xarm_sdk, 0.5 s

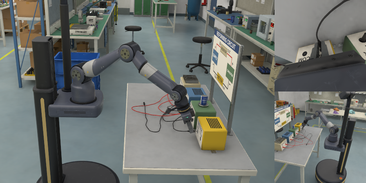R 673 -308 54, 37 -1 -93, 0 100 -1, 10. Base. Camera 343 -1799 853, 2 93 -37, 100 -1 3
arm.set_servo_cartesian([673.5, -308.0, 54.1, -179.5, 21.7, -179.6])
arm.set_gripper_position(80)
base.move(0.0, 0.0, 0.0)

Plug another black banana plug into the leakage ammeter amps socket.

arm.set_servo_cartesian([682.2, -308.1, 54.1, -179.5, 21.8, -179.6])
arm.set_gripper_position(3)
base.move(-0.1, 0.0, 0.0)
